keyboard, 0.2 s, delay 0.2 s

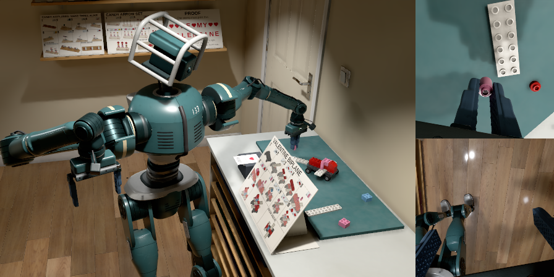R -295 719 1039, 0 100 0, -85 0 -52, 110. L 444 1066 1981, 0 100 -1, -80 -1 -60, 14. Base. Camera 1136, 1 46 89, 100 -1 0

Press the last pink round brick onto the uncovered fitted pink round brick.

L> d24 r8 s26 i1 e14 x7
